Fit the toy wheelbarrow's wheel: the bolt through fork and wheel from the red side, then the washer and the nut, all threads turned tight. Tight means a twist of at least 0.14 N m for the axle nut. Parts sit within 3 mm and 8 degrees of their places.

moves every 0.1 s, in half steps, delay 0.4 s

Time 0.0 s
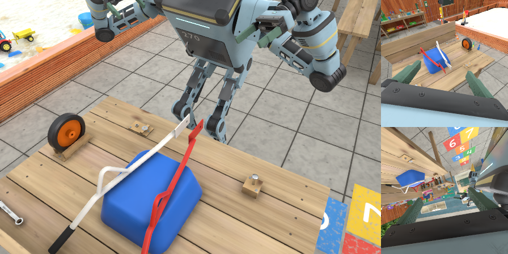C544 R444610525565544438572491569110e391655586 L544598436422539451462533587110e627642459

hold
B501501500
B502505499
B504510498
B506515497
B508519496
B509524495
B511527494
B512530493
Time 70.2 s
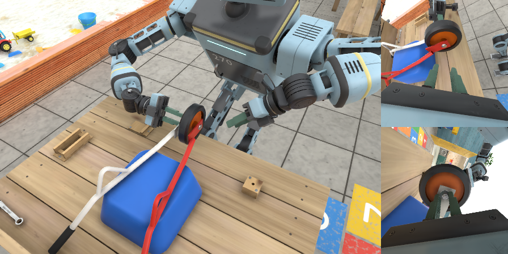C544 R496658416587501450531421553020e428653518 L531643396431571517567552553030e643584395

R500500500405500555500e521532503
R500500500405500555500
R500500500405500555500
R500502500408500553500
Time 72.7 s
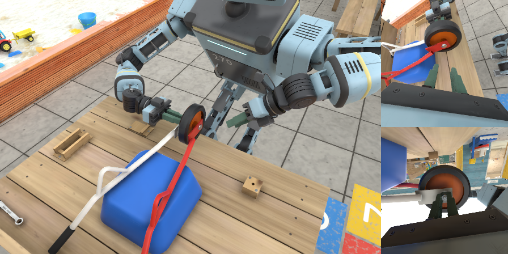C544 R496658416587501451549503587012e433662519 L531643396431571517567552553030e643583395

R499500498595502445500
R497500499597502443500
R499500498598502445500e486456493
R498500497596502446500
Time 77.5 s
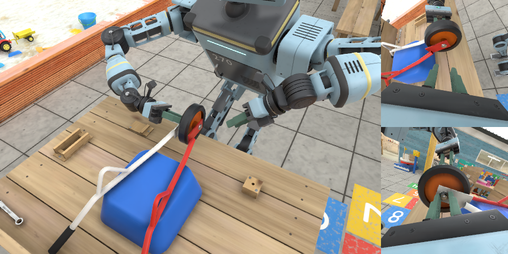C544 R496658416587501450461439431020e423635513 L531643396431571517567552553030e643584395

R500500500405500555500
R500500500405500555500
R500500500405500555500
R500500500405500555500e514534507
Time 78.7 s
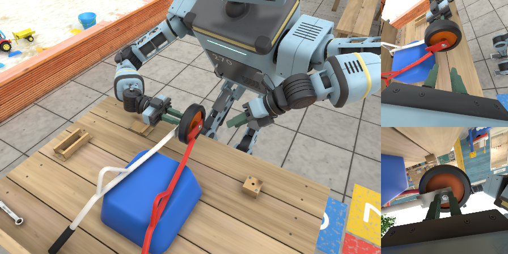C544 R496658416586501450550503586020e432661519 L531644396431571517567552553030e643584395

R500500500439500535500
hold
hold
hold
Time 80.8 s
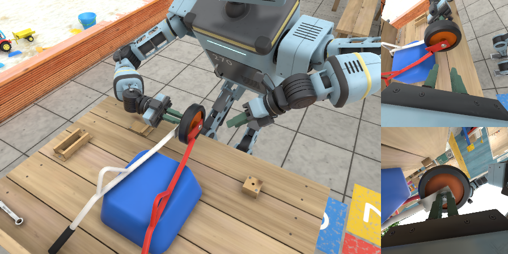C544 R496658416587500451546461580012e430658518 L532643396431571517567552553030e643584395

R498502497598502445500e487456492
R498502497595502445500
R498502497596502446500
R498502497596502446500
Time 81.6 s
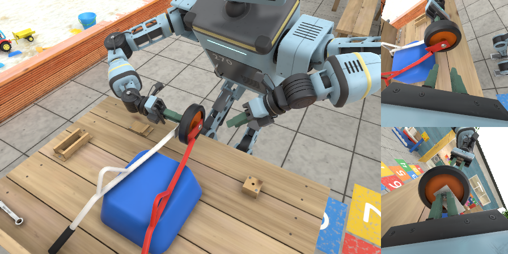C544 R496658416587500451476413458012e425641515 L532643396431571517567552553030e643583395

R499504498595502445500
R500504500597500443500e501454483
R500504500598500445500
R500504500598500445500
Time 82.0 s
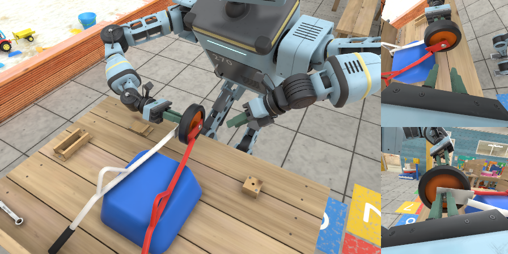C544 R496657416587500450452477415012e423632512 L532643396431571517567552553030e643584395

R500504500595500445500
R500502500596502446500
R500502500596500446500
R501502502595500445500
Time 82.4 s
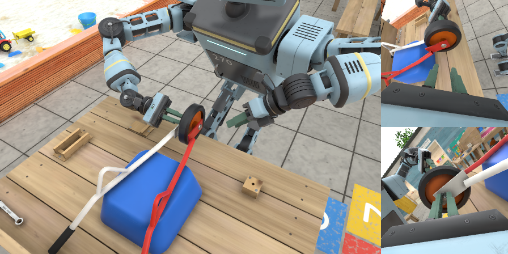C544 R496657416587500450459557429012e423623508 L532643396431571517567552554030e643584395

R501502502597500443500e513460477
R500500500578500456500
R500500500542500477500
hold
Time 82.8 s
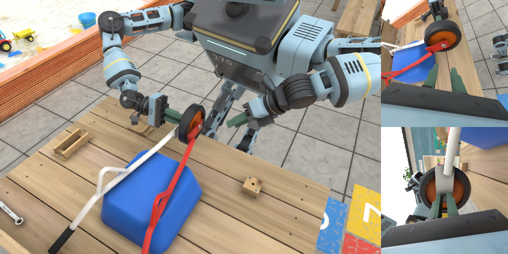C544 R496658415587500450493599489012e425616504 L532643396431571517567552553030e643584395

hold
R500500500500500500510
R500500500500500500508
hold
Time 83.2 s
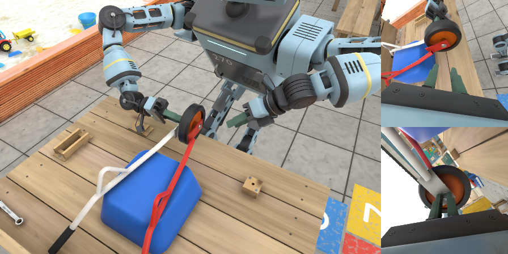C544 R496658416587500450523588541012e427610500 L532643396431571517567552553030e643584395

hold
R500500500495500503500
R500500500462500523500
R500500500426500544500
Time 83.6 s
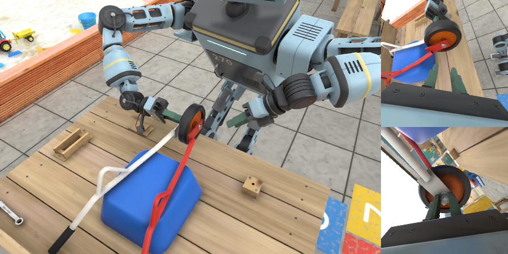C544 R496658416587500450524588542021e427610500 L531644396431571517567552553030e643584395

R500500500408500553500e489530519
R501500502405500555500
R500500500405500555500
R498500501405500555500
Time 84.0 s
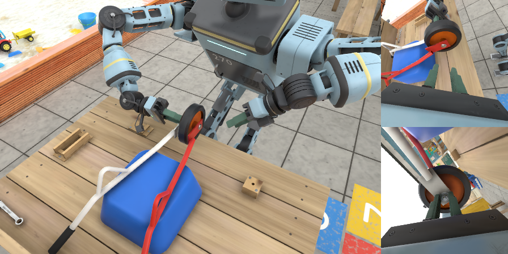C544 R496658415587501450517593531020e427611501 L532643396431571517567552553030e643584395

R500500500403498557500
R500500500403498557500
R499500498405500555500e497532517
R498500501410500552500
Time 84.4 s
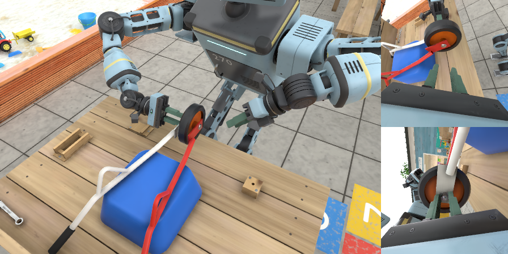C544 R496658416587501450478590463020e424619506 L532643396431571517567552554030e643584395

R500500500441500534500
R500502500477500513500
R500500500497500502500
hold
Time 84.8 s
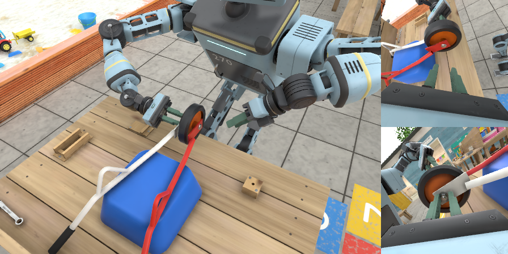C544 R496658416587501450452528417020e423627510 L531644396431571517567552553030e643584395

R500500500500500500487
hold
hold
hold
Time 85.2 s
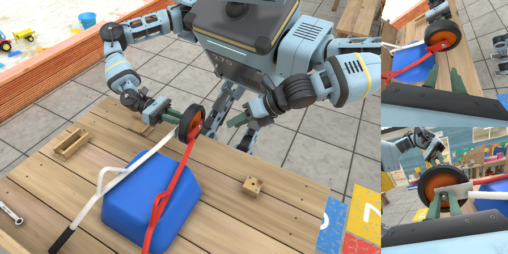C544 R496658416587500450450497413020e423630511 L531643396431571517567552554030e643584395

R499500498503500498500
R499500498528500484500
R499500498554502469500
R499500498566502462500
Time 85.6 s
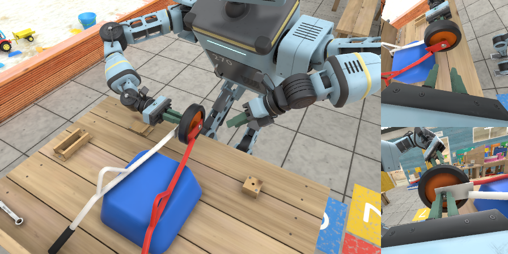C544 R496658416587500450450497413012e423630511 L532643396431571517567552553030e643584395

R499500498566502462500
R499500498546500475500
R499500498521500488500
hold
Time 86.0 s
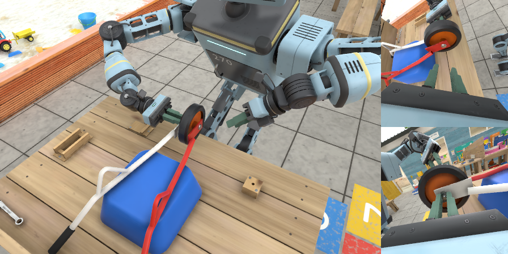C544 R496658416587501450451520415012e423628510 L532643396431571517567552553030e643584395

hold
R499500498472502516500
R499502498444500532500e500522507
R499502498457500526500
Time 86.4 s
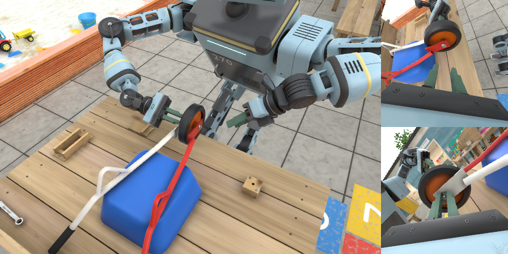C544 R496658416587501451458553426013e423624508 L532643396431571517567552553030e643584395

R499502498485500510512
hold
hold
hold
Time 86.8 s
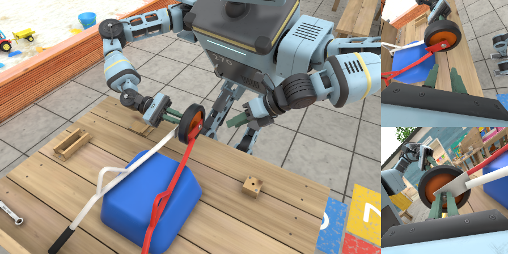C544 R496658416587500450453532418013e423627509 L531643396431571517567552553030e643584395

hold
hold
R499500503
R489500509
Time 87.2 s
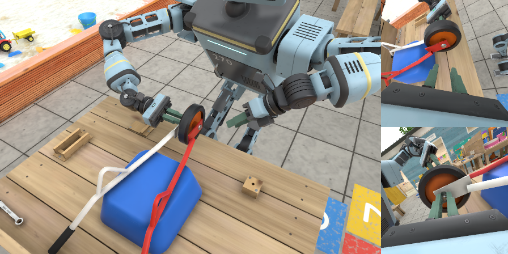C544 R496658416587501450452525416012e423627510 L532643396431571517567552553030e643583395

R477498515499502503500
R465490520500506514500
R459480525501512531500
R462472525504514546500
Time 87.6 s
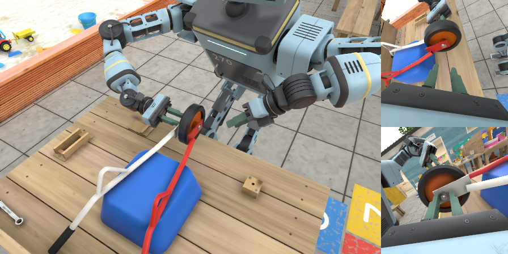C544 R496658416587501450452525416025e423627510 L531643396431571517567552553030e643583395

R467470522505512554500
R470468520507508558500
R471466521510506558500e530364521
R469464523511502557500e543370517
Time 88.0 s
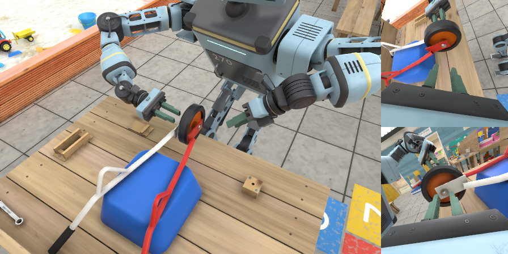C544 R489656420584511446445519419025e420620517 L531643396431571517567552553030e643583395

R469466523513500556500e557372510
R473472518511498546500e554400505
R484482513510496529500e528452506
R492492505504498514500e505490504
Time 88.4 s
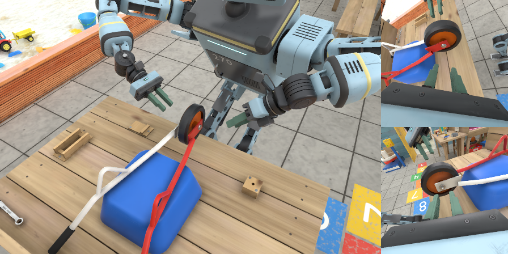C544 R482649425567546442436497423025e423592524 L532644396431571517567552554030e643584395

hold
hold
hold
hold
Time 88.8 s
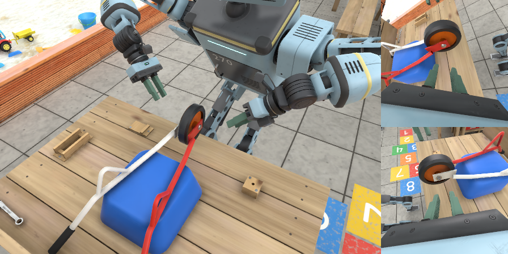C544 R476643429549570448440483422025e433573526 L532643396431570517567552554030e643584395

hold
hold
hold
hold
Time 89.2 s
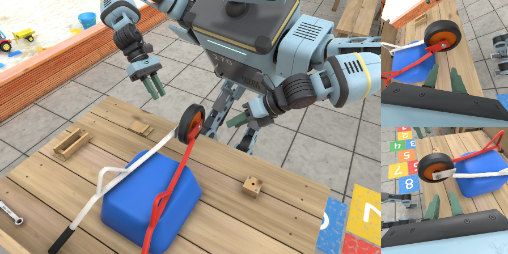C544 R476643429548571447441482422025e432573527 L532644396431571517567552553030e643583395

hold
hold
hold
hold
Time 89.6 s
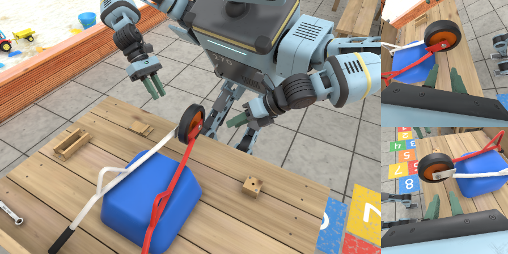C544 R476643429548571448441482422025e432573526 L531643396431571517567552553030e643583395

hold
hold
hold
hold
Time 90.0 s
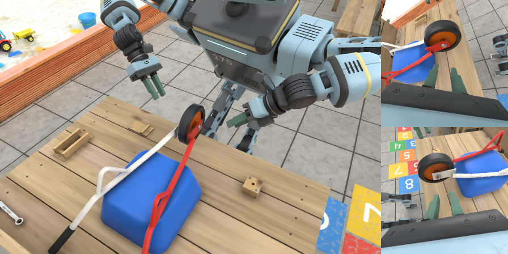C544 R476643429548570448441482422025e432573526 L531643396431571517567552553030e643583395

done
